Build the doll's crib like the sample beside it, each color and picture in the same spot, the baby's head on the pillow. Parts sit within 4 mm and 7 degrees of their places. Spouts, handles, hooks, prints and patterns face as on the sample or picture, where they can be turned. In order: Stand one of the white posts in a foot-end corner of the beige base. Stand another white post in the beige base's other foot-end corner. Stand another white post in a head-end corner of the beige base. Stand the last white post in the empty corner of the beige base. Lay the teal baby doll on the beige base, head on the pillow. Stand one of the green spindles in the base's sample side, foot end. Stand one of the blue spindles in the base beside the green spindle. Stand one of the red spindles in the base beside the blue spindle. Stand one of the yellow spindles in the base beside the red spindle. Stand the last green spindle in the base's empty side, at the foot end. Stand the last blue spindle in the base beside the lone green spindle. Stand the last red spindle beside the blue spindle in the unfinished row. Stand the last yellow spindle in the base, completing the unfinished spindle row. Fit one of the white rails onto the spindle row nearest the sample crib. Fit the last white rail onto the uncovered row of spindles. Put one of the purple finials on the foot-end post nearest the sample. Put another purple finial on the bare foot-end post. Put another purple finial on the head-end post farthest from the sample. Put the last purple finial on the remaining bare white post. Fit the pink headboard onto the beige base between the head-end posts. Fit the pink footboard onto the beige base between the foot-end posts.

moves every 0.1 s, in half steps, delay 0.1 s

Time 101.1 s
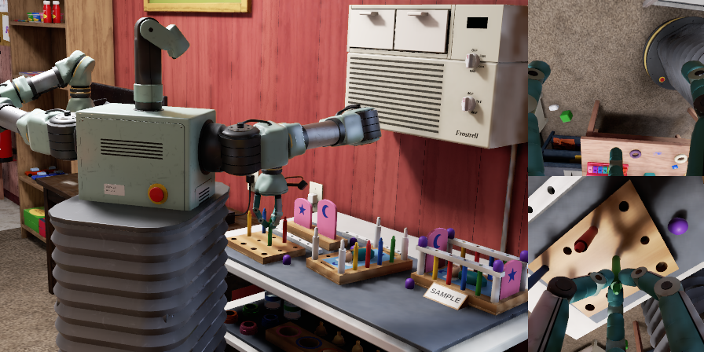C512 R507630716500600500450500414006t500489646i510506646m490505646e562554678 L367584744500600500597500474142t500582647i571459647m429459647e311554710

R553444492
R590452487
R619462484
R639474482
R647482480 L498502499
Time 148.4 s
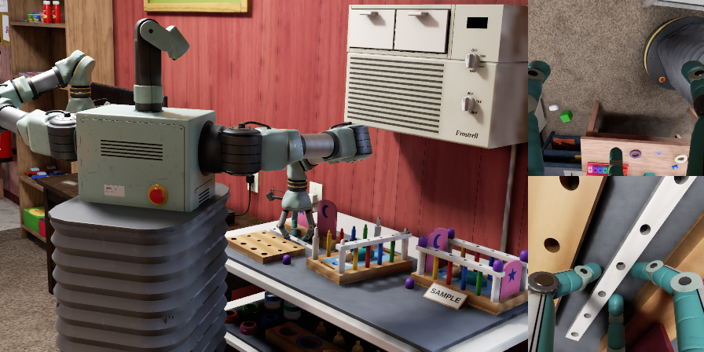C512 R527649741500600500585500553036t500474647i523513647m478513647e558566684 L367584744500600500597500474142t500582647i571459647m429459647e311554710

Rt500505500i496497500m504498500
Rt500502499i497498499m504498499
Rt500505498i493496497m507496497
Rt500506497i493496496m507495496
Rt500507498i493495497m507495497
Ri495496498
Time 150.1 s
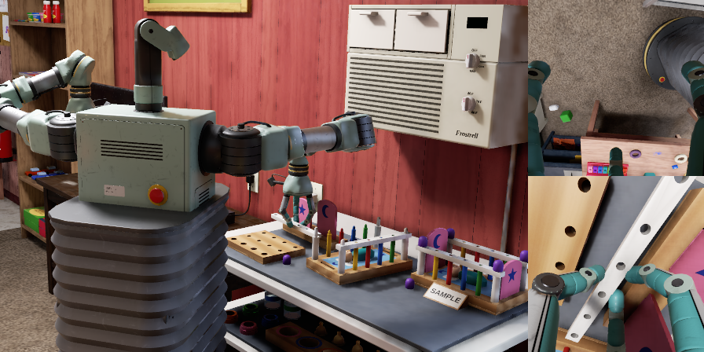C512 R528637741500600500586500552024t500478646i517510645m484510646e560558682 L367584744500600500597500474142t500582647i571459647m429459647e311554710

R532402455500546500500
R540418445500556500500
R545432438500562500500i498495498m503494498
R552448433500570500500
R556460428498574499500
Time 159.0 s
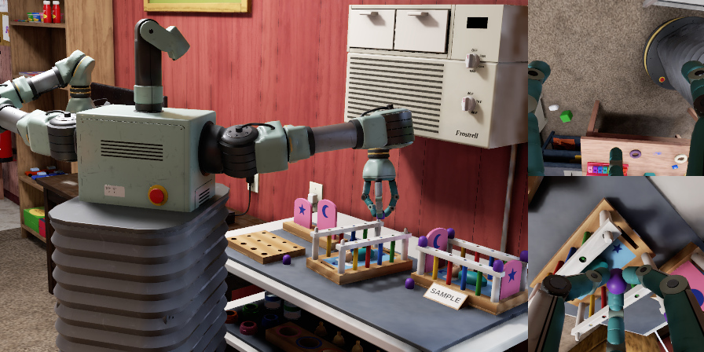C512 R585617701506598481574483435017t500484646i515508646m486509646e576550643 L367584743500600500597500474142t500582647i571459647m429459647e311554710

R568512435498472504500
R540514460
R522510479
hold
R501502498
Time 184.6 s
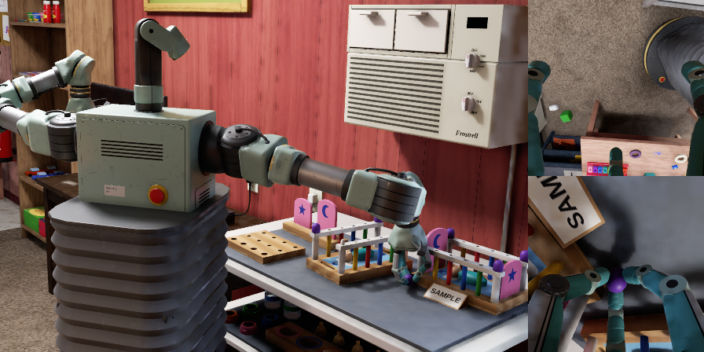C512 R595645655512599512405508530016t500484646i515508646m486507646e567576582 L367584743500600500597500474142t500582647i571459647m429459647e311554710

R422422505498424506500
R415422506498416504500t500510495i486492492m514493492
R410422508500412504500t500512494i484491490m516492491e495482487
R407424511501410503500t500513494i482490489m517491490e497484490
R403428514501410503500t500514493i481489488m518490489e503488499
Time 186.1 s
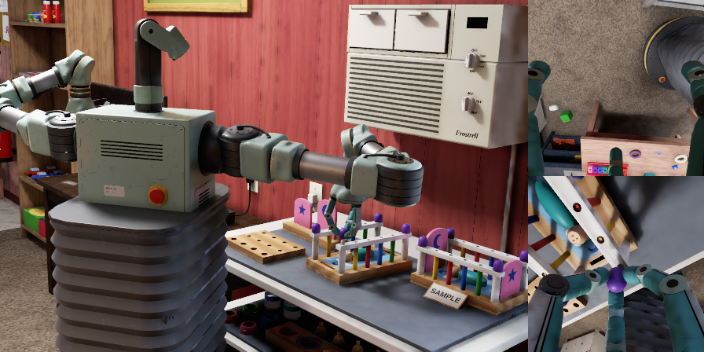C512 R553618660492599515446509416017t500483646i515508646m487508646e568567583 L367584743500600500597500474142t500582647i571459647m429459647e311554710

hold
R497504501496500500500t500514493i480489488m519491489
R495506502493500501500t500517491i477487485m521489486
R495510502m522489486
R496514500496500500500
R496520498
R496526498
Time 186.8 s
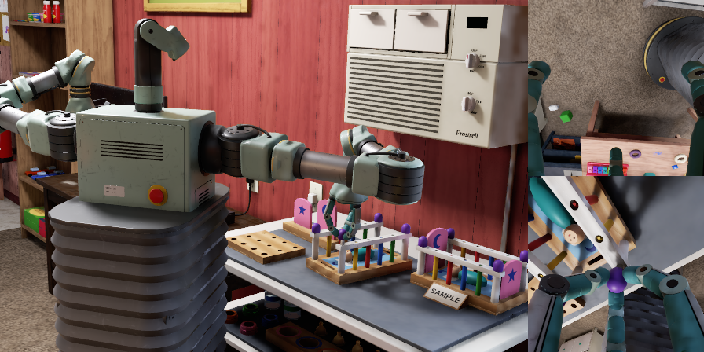C512 R553619661491599513447506416016t500484646i515508646m487508646e569566585 L367584743500600500597500474142t500582647i571459647m429459647e311554710

R498530499
R498534499t500518490i474485482m524487484e497510492
R498530499t500521488i471484478m526486481
Rt500523487i469482476m529485479
R497512501
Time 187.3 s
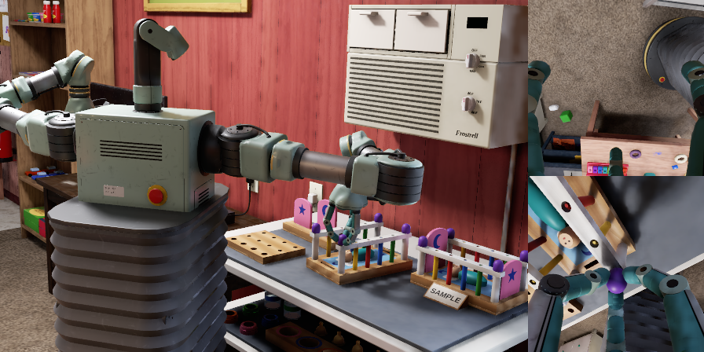C512 R553623660492599512447506416015t500484645i514508646m487507645e569567584 L366584743500600500597500474142t500582647i571459647m429459647e311554710

R497506501
R497504501i470483477
hold
hold
hold
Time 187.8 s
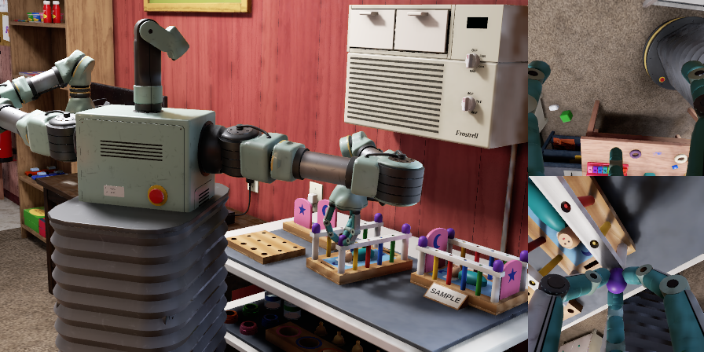C512 R553623660492599512447506416015t500484645i514508646m487507645e569567585 L367584743500600500597500474142t500582647i571459647m429459647e311554710

R497502501t500518490i476486484m523489485
R499500502t500506497i491495496m509496496
Rt500499500i501500500m499500500
R499500502t500498500i501501500m498501500
Rt500497500i502501500m498501500
R499496502t500496500i503502500m497502500
R498478504498500499500t500494500i505503500m494504500
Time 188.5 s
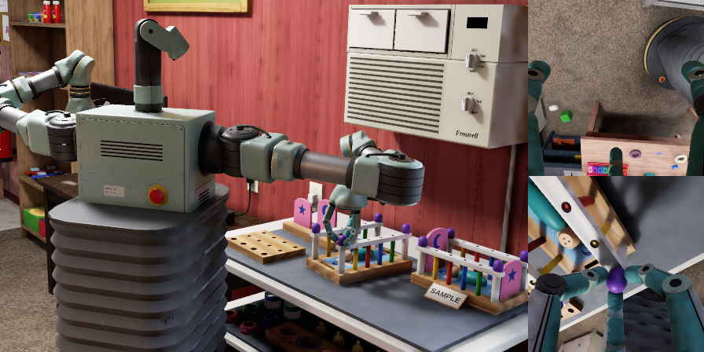C512 R553622660492599512447506416022t500481646i517510646m484508646e569567585 L367584743500600500597500474142t500582647i571459647m429459647e311554710

R498458510494502498500t500496501
R499450530493506497500t500497501
R499454556491510496500
R496466589491514496500
R494478614493518497500
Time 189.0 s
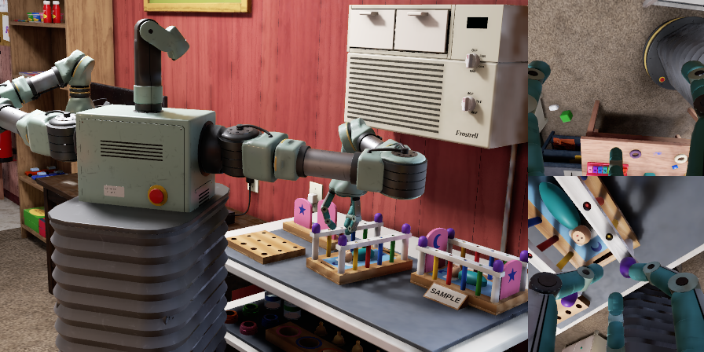C512 R553615665494599509444504417033t500476646i521512646m479512646e572565591 L366584743500600500597500474142t500582647i571459647m429459647e311554710

R493488633493520497500
R492494640494522498500
R491496643494522498500e513472657
R488498644497522497500e502472652
R488498644497522497500
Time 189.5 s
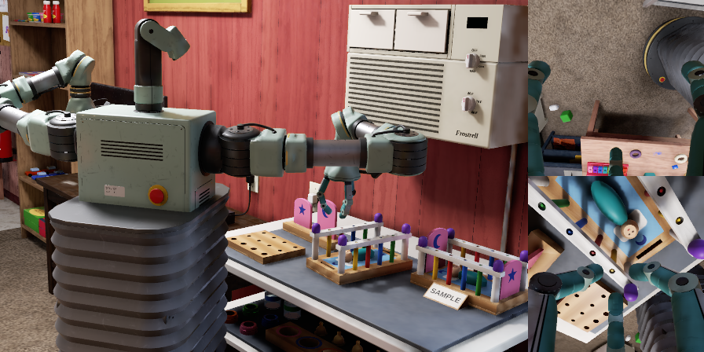C512 R552612690496600504433500426033t500476647i521512646m478512646e579559620 L367584743500600500597500474142t500582647i571459647m429459647e311554710

R489498643497522497500
R491498643497522497500
R491498643497522497500
R490500641497522497500
R490504634497520497500
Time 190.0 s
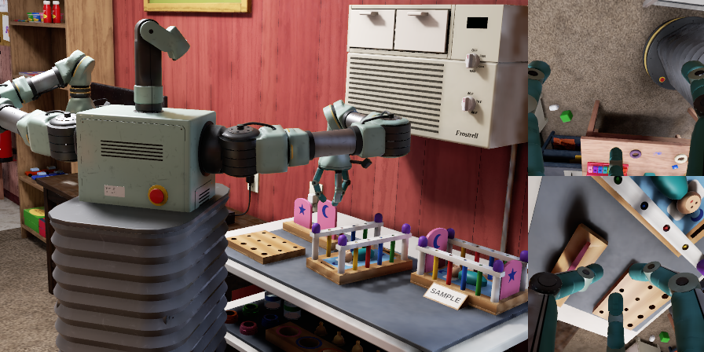C512 R551612716498600502424500435033t500476647i521512646m478512646e576555649 L367584743500600500597500474142t500582647i571459647m429459647e311554710

R490512613497518497500
R492516588499514497500
R495514554
R496510526501504498500
hold
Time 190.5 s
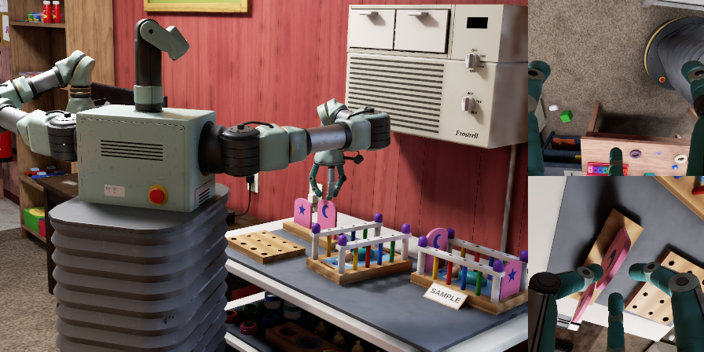C512 R550614737499600500417499444033t500476647i521512646m478512646e568555670 L367584744500600500597500474142t500582647i571459647m429459647e311554710

R497502501
hold
R498500499
hold
hold
hold
R497498497
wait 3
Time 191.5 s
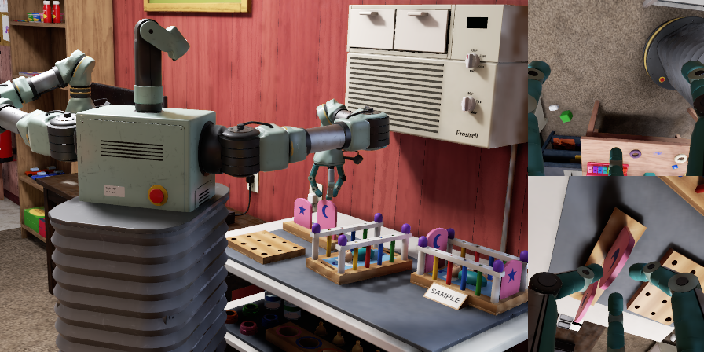C512 R550614738500600500417500445033t500476647i521512646m478512646e567555670 L367584744500600500597500474142t500582647i571459647m429459647e311554710

R498518499
R498534499
R498546499
R496546498
R496534498
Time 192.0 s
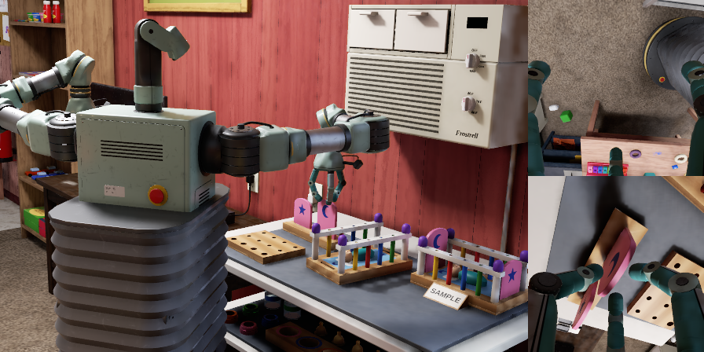C512 R550618738500600500417500445033t500476647i521512646m478512646e567557671 L367584744500600500597500474142t500582647i571459647m429459647e311554710

hold
hold
R498502499
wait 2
R498502499t500505500i496498500m503498500
hold
Rt500505500m503498500
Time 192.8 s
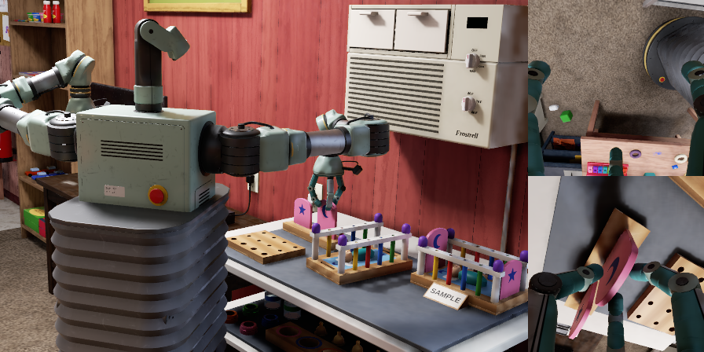C512 R550622738500600500417500445032t500476647i521512646m479512646e567560671 L367584744500600500597500474142t500582647i571459647m429459647e311554710

R498502499t500505500i496498500m504498500
Rt500505500i496498500
Rt500505500i496498500m504498500
Rt500505500i496498500m504498500
Rt500505500i496497500
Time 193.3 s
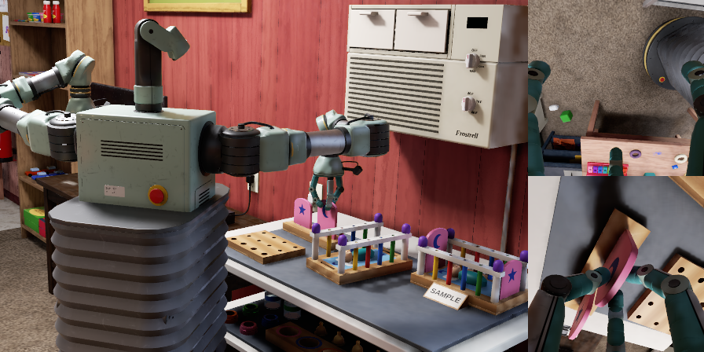C512 R550622738500600500417500445018t500485647i515509646m484509646e567560671 L367584744500600500597500474142t500582647i571459647m429459647e311554710

Rt500500499i496497500m504498500
Rt500499500i495497500m499500500
Rt500509496i490494494m509494495
R498498499t500518491i483489488m518489488
R498480499t500524486i477486481m525486482
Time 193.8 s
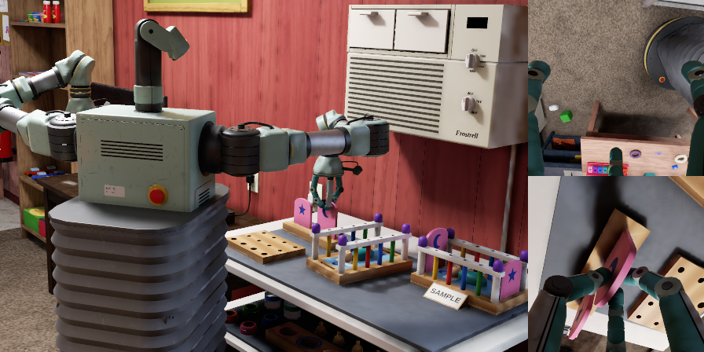C512 R550622738500600500417500445012t500486647i511507647m487508646e567560671 L367584744500600500597500474142t500582647i571459647m429459647e311554710

R497458497t500522487i480485484m521486485
R496438483i483485485m516486487
R494428463i483484486m515485488
R492424434500502500500i484484486m514485488
R492424410501502498500
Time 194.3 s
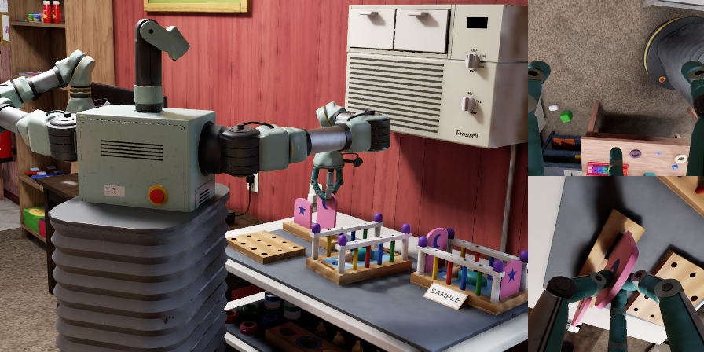C512 R549614736500600500417500445004t500489646i506507644m493507643e568556669 L367584744500600500597500474142t500582647i571459647m429459647e311554710

R490428392
R489432381501502498500i485483486m513484488
R487436374
R488440372499502497500
R486442371499502497500
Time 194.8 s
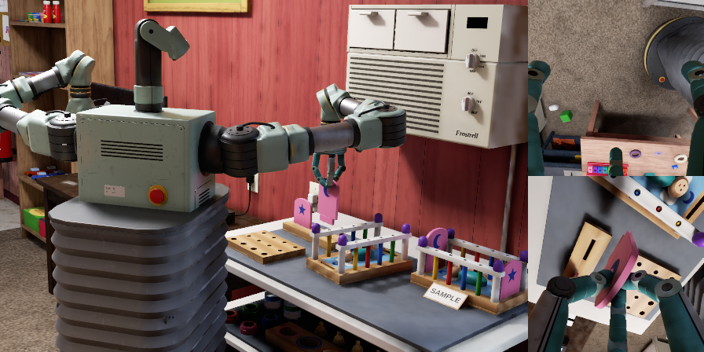C512 R548600716501600501416502446004t500489646i506507644m493507643e574550652 L367584743500600500597500474142t500582647i571459647m429459647e311554710

R486444371i486482486m512483488
R486448371500504500500
R488452372
R489468379t500522487i486482487m511483489
R489484390498502499500i488482488m510483490
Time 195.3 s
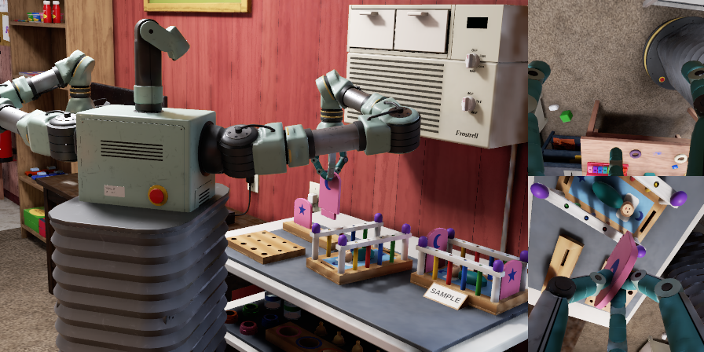C512 R546590694502600502415503447004t500489646i507507644m493507643e578549632 L367584743500600500597500474142t500582647i571459647m429459647e311554710

R490514409
R492538430499502497500t500524486i490483490m509484491
R495558455
R495562474t500524485i491483490
R496548490
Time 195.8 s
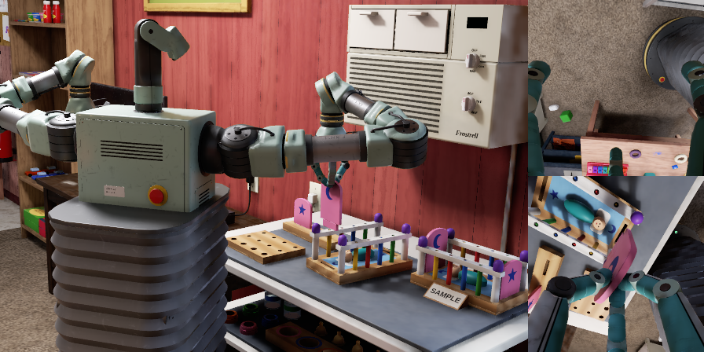C512 R545591674503600502414504449003t500487647i505505643m493505643e578554617 L367584743500600500597500474142t500582647i571459647m429459647e311554710

Ri492483490m508484491
hold
Rt500525484i493482491m507484492
hold
R497502501
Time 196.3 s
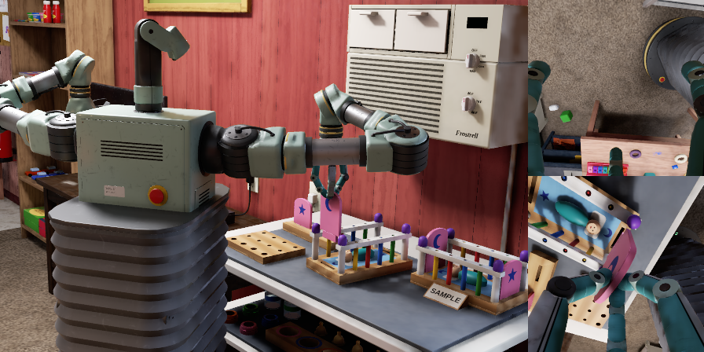C512 R545597672503600502414504449003t500487647i505505644m493505643e578556615 L367584743500600500597500474142t500582647i571459647m429459647e311554710

Ri494482491m506483492
R498506499501498503500
R497512497503496503500
R497528497503496503500
R497546497t500526483i495482492m505484493
R498564499502498501500
R498574499
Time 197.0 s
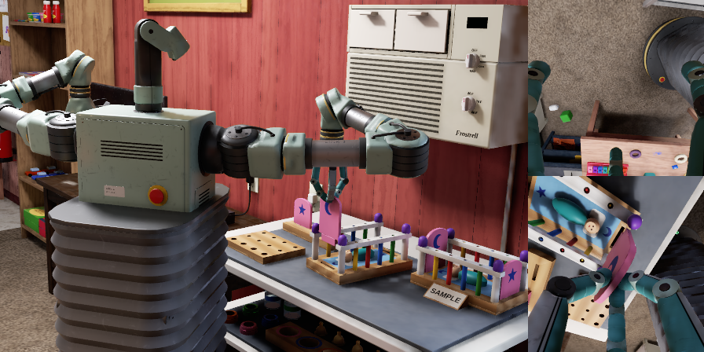C512 R544601672501600503415503447003t500487647i505505644m493505643e578558612 L367584743500600500597500474142t500582647i571459647m429459647e311554710

R497570501
R497560501
R497540501
hold
hold
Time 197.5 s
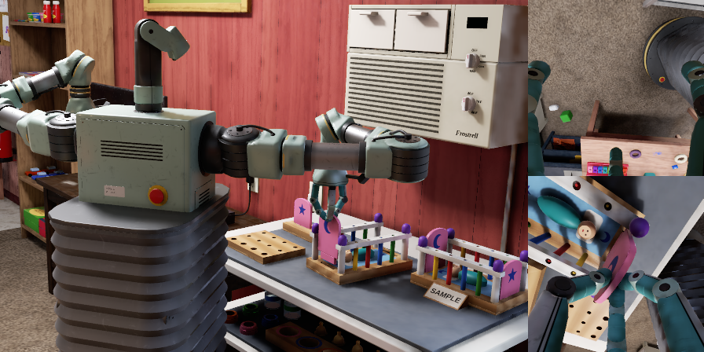C512 R545613672501600503415503447003t500487647i505505644m493505643e578561610 L367584743500600500597500474142t500582647i571459647m429459647e311554710

hold
Rt500527482i496482492
hold
hold
hold
R497502501
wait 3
R497502501
R497504501
R497508501499502502500
R497512501
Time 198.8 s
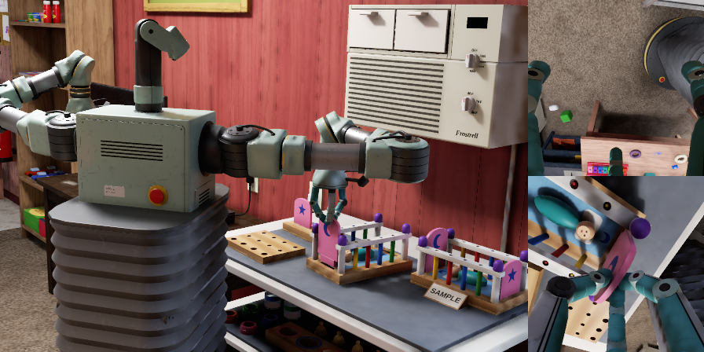C512 R544614672501600504415503447003t500487647i505505644m493505643e578561610 L367584743500600500597500474142t500582647i571459647m429459647e311554710

R498514499
R498516499
R500516500
R498516499
R498518499
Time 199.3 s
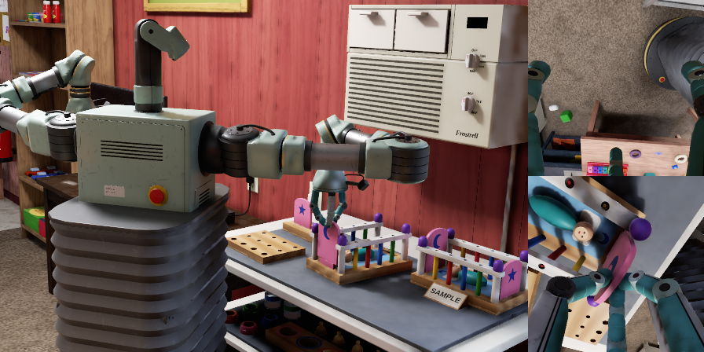C512 R544616672500600503415502447003t500487647i505505644m493505643e578561610 L367584743500600500597500474142t500582647i571459647m429459647e311554710

R498518499
R497520501
R497518501
R498518499
R498518499
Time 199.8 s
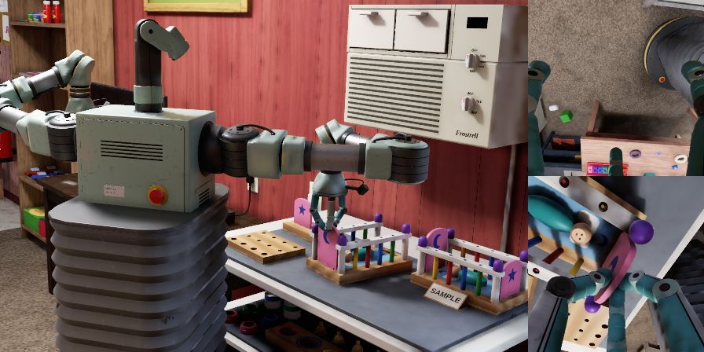C512 R544619672500600503415502447003t500487647i505505644m493505643e578562609 L366584743500600500597500474142t500582647i571459647m429459647e311554710

hold
R497502501
hold
R499502502
hold
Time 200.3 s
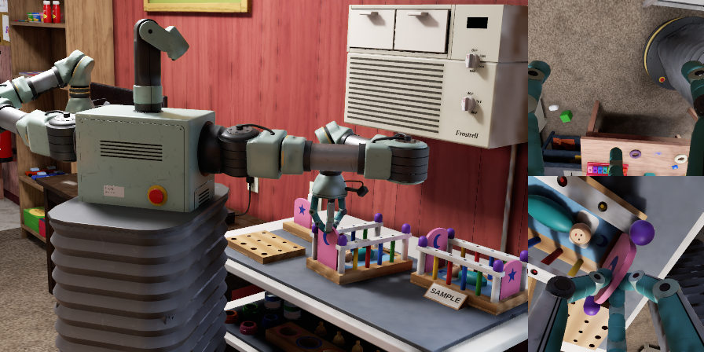C512 R544620672501600504415502447003t500487647i505505644m493505643e578562609 L366584743500600500597500474142t500582647i571459647m429459647e311554710

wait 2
Rt500526483i495485493m506486493
R497500501t500513493i497494497m504494497
R499498502t500499500i501500500m500500501
Rt500498500i501501500m498501500
Rt500498500i502501500m497501500
Rt500497500i503501500m496501500
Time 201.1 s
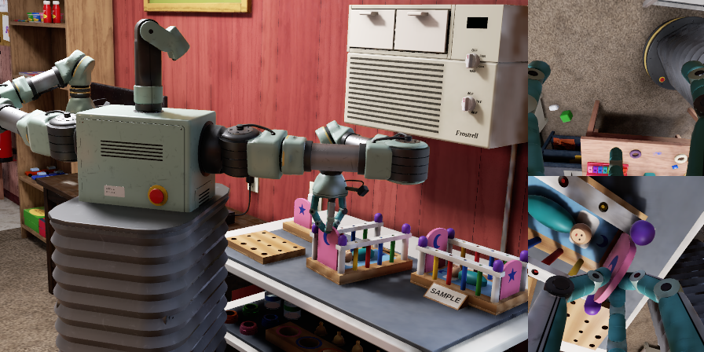C512 R544620672500600503415502447006t500485647i506506644m493506644e578562609 L367584743500600500597500474142t500582647i571459647m429459647e311554710

R497494501t500492499i510504501m491504501
R497476503t500491499i513506502m488506502
R497454507i511505502m490505502
R495444528t500497500
R491446553i504501501m497501501
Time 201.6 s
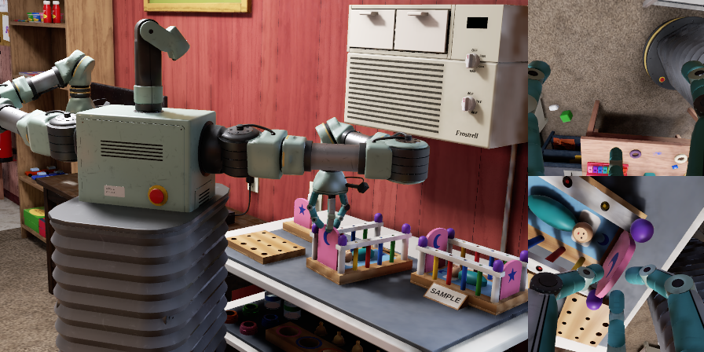C512 R544617672500600503415502447029t500476646i518512646m481512645e578561610 L367584743500600500597500474142t500582647i571459647m429459647e311554710

R487458583498498499500
R484468612
R480480632
R479490647e487468648
R476500652497498501500
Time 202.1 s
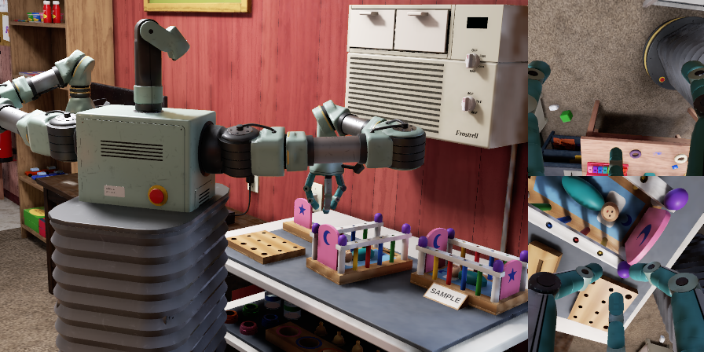C512 R543608688501600503415502447034t500475647i521513647m479512646e579556628 L367584743500600500597500474142t500582647i571459647m429459647e311554710

R478504653
R478508653
R478512653
R478514653
R478516653
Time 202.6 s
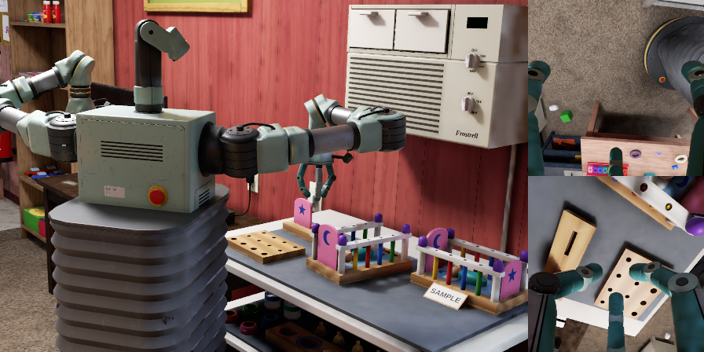C512 R539609718500600501416500446034t500475647i521513647m479512646e573552657 L367584743500600500597500474142t500582647i571459647m429459647e311554710

R478520653500498500500
R479524651
R479530645
R479536634
R484542608501498498500
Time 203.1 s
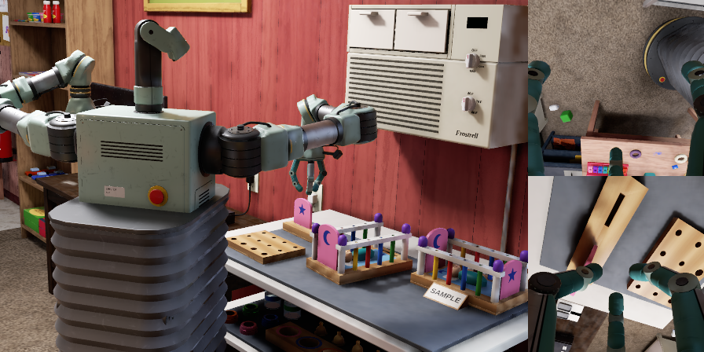C512 R535612748499600500416499445034t500475647i521513647m479512646e559553682 L367584744500600500597500474142t500582647i571459647m429459647e311554710

R489546575
R493536543
hold
hold
hold
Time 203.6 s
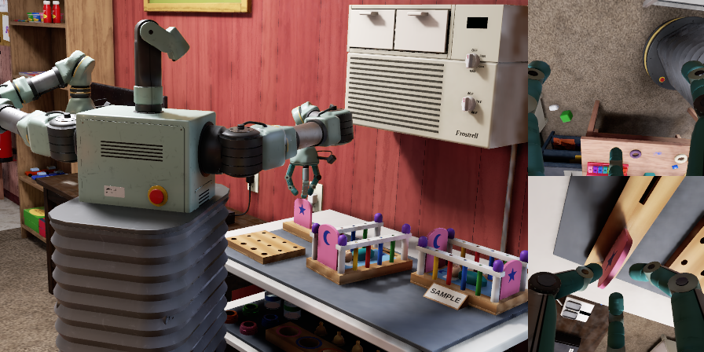C512 R533620763500600499417500445034t500475647i521513647m479512646e547557695 L367584744500600500597500474142t500582647i571459647m429459647e311554710

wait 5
R499500497
hold
hold
R498516499
R498532499
R497544497
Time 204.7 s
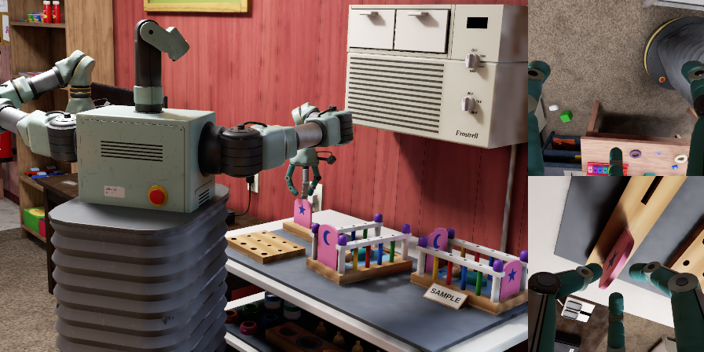C512 R533620763500600500417500445034t500475647i521513647m479512646e547558695 L367584744500600500597500474142t500582647i571459647m429459647e311554710

R497544497
R499532497
hold
hold
hold
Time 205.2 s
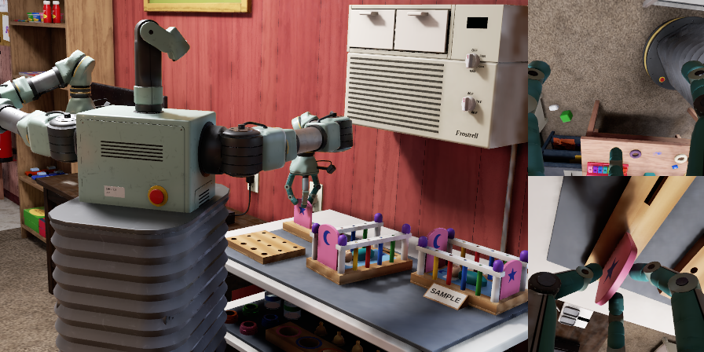C512 R533627763500600500417500445034t500475647i521513647m479512646e547562695 L367584744500600500597500474142t500582647i571459647m429459647e311554710

hold
R496502498t500504500i497498500m503498500
R496504500t500505500i496497500m504498500
Rt500505500i496497500m504498500
Rt500505500i496497500m504498500
Rt500505500i495498500m504498500
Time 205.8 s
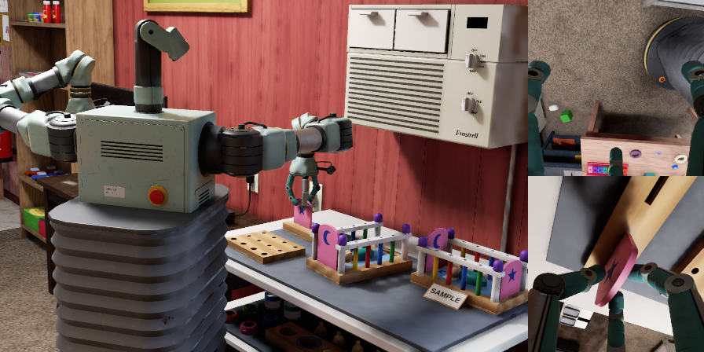C512 R533628763500600500417500445026t500479647i518510647m482511646e547563695 L367584744500600500597500474142t500582647i571459647m429459647e311554710

Rt500505500i495498500m504498500
Rt500505500i495498500m504497500
Rt500505500i495497500m504497500
Rt500505500i495497500m504497500
Rt500500499i500499500m505497500
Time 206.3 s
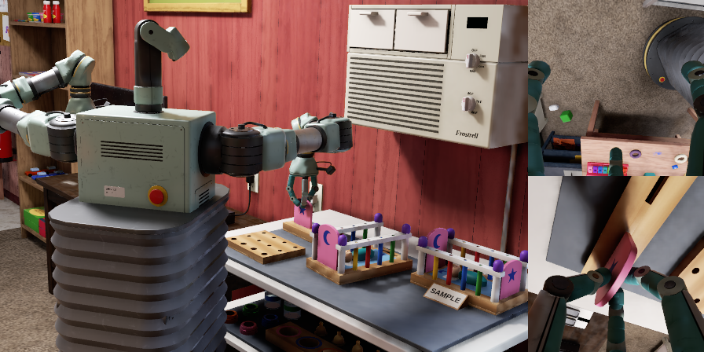C512 R533628763500600500417500445013t500486647i513508647m487508647e547563695 L367584744500600500597500474142t500582647i571459647m429459647e311554710

Rt500499499m505497499
R499498497t500503498i496497498m502498498
R499478497t500513495i486492493m510494494
R500456494t500521490i478487485m518489487
R511438485t500524486i475484480m524485481
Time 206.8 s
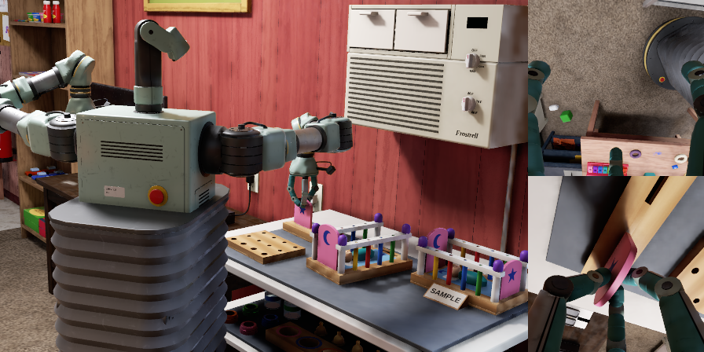C512 R533627763500600500417500445009t500486647i510507647m490507646e547562695 L367584744500600500597500474142t500582647i571459647m429459647e311554710

R526432468t500522487i478483482m521484482
R549430444500502500500i480482483m520484484
R568430424m519484484
R580432410501502498500i481482483m519483484
R586438401501502498500
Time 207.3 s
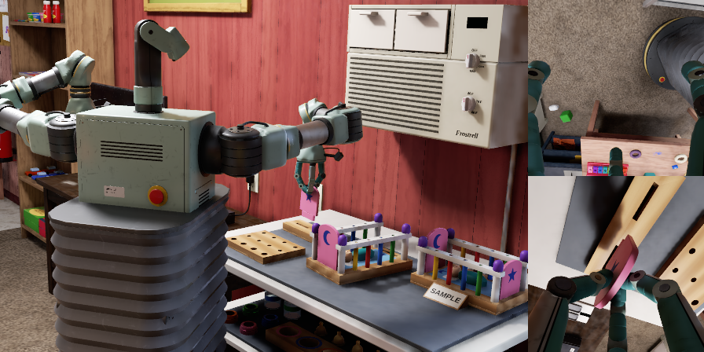C512 R540615756500600500416500445004t500489646i506507645m494507645e554554688 L367584744500600500597500474142t500582647i571459647m429459647e311554710

R590442396
R591446395i482481483m518483484
R592450393499502497500
R594452394
R594452392501502498500m517482485
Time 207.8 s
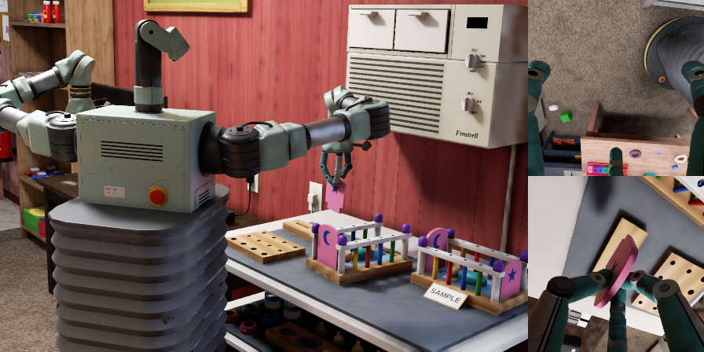C512 R558603737501600501416501446004t500488646i506506645m494506645e568548667 L367584744500600500597500474142t500582647i571459647m429459647e311554710

R594452392501502498500
R594454394501502498500
R591458395i483480484
R586470401
R579488409500502500500m516482486
